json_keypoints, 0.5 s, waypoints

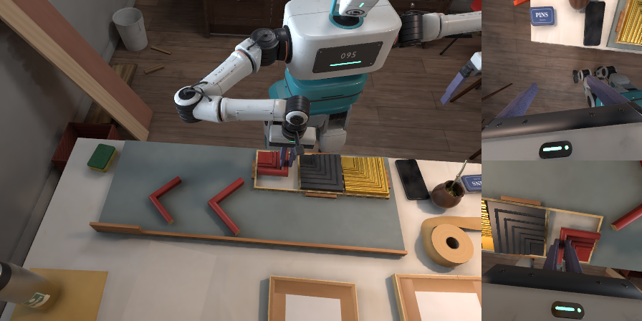R 351 -215 73, 0 0 -100, -25 -97 0, 15. L 291 365 212, 0 0 -100, 0 -100 0, 128. Base. Camera 871 -448 975, -52 8 -85, 16 99 -1
{"right": {"points": [350.9, -214.9, 193.1, 355.4, -197.8, 73.1, 346.6, -231.9, 73.1]}, "left": {"points": [291.2, 364.9, 331.7, 291.3, 290.8, 211.7, 291.2, 438.8, 211.7]}, "base": [0.0, 0.0, 0.000]}

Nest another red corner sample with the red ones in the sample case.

{"right": {"points": [344.5, -218.0, 175.3, 348.7, -203.0, 55.4, 341.1, -232.4, 55.3]}, "left": {"points": [291.3, 364.7, 331.8, 291.3, 290.6, 211.8, 291.2, 438.6, 211.8]}}
